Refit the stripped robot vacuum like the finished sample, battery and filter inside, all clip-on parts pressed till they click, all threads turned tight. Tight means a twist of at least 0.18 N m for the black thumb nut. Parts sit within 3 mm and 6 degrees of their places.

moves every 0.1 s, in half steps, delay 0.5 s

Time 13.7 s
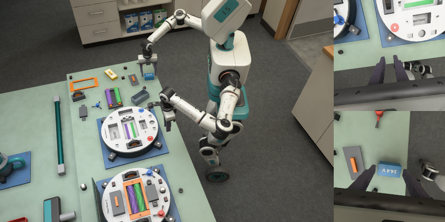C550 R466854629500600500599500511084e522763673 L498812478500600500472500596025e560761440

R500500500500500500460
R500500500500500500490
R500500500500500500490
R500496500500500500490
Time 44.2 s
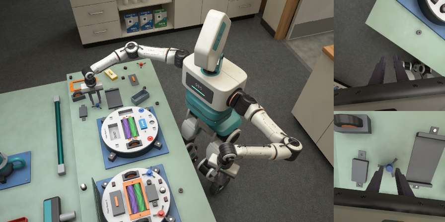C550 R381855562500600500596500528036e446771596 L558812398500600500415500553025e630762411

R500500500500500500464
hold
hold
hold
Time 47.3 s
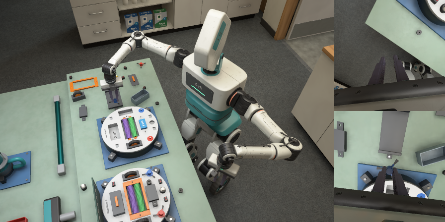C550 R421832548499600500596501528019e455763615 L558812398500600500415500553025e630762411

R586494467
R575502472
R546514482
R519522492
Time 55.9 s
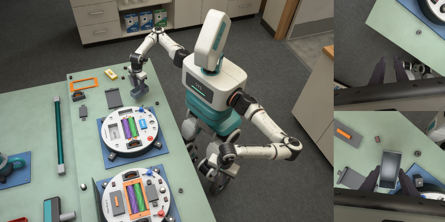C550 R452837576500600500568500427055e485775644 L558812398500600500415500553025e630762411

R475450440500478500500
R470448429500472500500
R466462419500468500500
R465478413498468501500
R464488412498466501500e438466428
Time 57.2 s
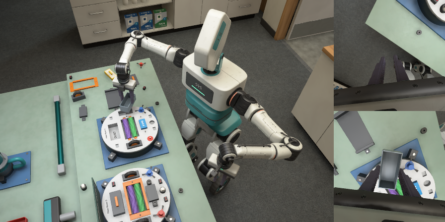C550 R435823534501600500597499474055e451760607 L558812398500600500415500553025e630762411

R462500413499466503500
R466504419498468501500
R469512432498472501500
R480520458498484501500
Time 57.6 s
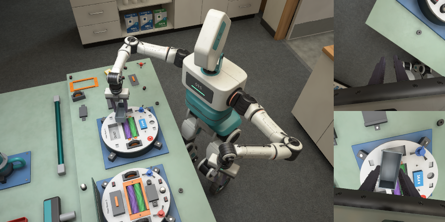C550 R427823514501600500600499501055e445757587 L558812398500600500415500553025e630762411

R492524484498494501500
R496516498
hold
hold
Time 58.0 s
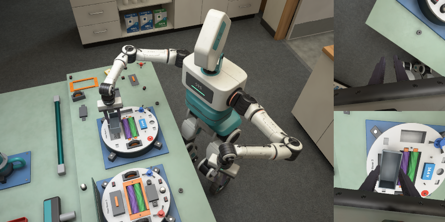C550 R420824496501600500597499525055e444758567 L558812398500600500415500553025e630762411

hold
R500506500
R500514500
R500518500
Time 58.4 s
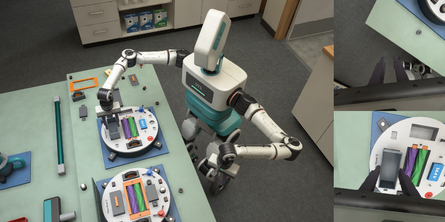C550 R419827494500600500596500528055e444760565 L558812399500600500415500553025e630762411

R500516500
R500510500
R500506500
R500512500
R500518500
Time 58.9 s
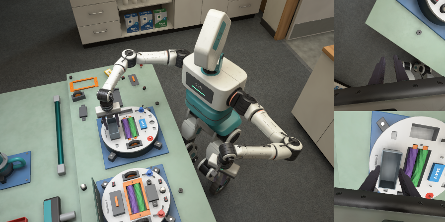C550 R419829494500600500596500527055e444760565 L558812398500600500415500553025e630762411

hold
hold
hold
R500514500
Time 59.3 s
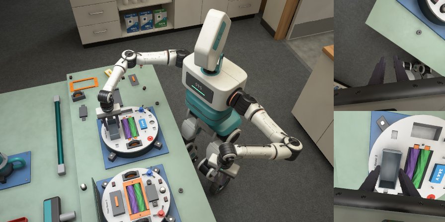C550 R419831494500600500596500527055e444761565 L558812398500600500415500553025e630762411

R500518500
R500526500
R500530500
R500532500
R500534500
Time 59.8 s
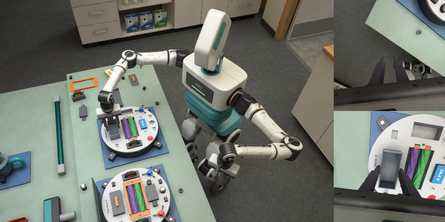C550 R419832494500600500596500527055e444762565 L558812399500600500415500553025e630762412

R500536500
R500534500
R500530500
R500528500
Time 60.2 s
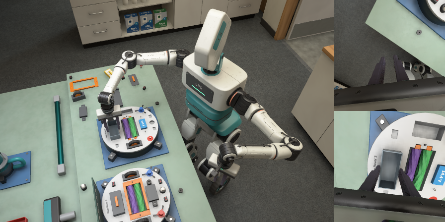C550 R419835494500600499596500527055e444763565 L558812399500600500415500553025e630762412

R500530500
R500528500
R500516500
R500506500
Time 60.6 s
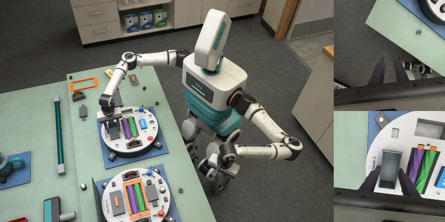C550 R419839494500600500596500527055e444765564 L558812399500600500415500553025e630762411

R500504500
hold
hold
hold
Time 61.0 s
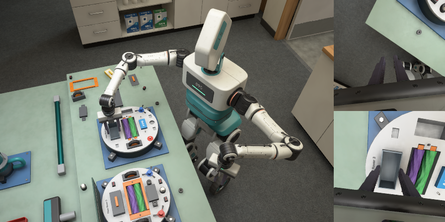C550 R419839494500600500596500527055e444765564 L558812399500600500415500553025e630762412

R500502500500500500510
R500500500500500500507
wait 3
R501496502
R502470503
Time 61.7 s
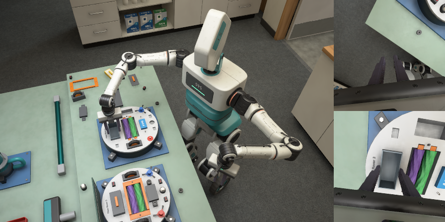C550 R419839494500600500596500527055e444765565 L558812398500600500415500553025e630762411

R504448514500502500493e500472514
R516456547500508500500e498474552
R529478581502514499493e499482587
R535494597500518500500
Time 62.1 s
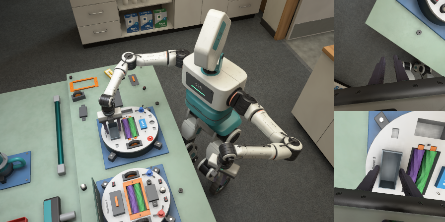C550 R419839494500600500596500527062e444765565 L558812398500600500415500553025e630762411

R537500600500520500493
R537504600501518497500
R536508598501518497493
R536510598502520499500
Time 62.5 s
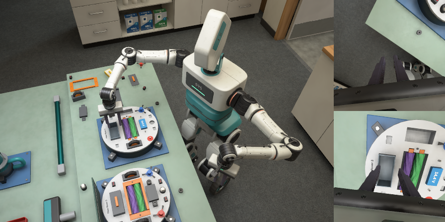C550 R422830504500600500598500522048e444760576 L558812398500600500415500553025e630762411

R537510600502518499496
R536514598502518499500
R536516598502518499500
R536520598502518499500
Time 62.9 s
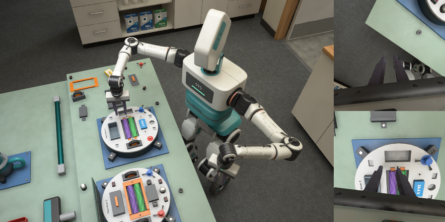C550 R430831526499600499600501508034e448761600 L558812398500600500415500553025e630762411

R535522597501518497500
R534524595501518497500
R536524596502518499500
R536524596502518499500e597528563
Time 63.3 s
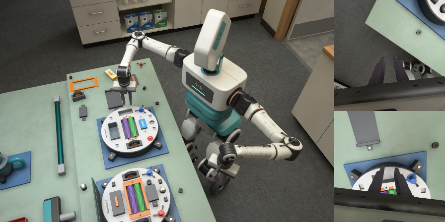C550 R438834548499600500600501493030e458766621 L558812398500600500415500553025e630762412

R534524595502518499500e600530554
R532524596502518499500e607526547
R534524595502518499500e612516539
R532528589500516500500e605512525
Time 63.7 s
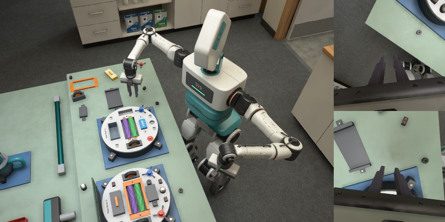C550 R445838567500600499598500481030e471770635 L558812398500600500415500553025e630762412

R528530575502514499500e588508517
R519532547502508499500
R508530519
R501520504
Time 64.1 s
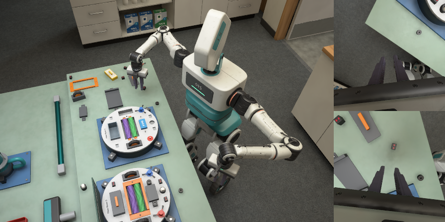C550 R453844591500600499594500466030e501777649 L558812398500600500415500553025e630762411

hold
R500500500
hold
R500502500
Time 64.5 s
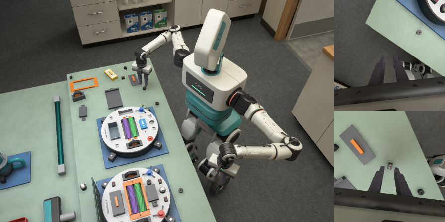C550 R458851602500600499592500460030e514778652 L558812398500600500415500553025e630762411

R503516501
R504530499500502500500
R504530499
R502522499
R500512500
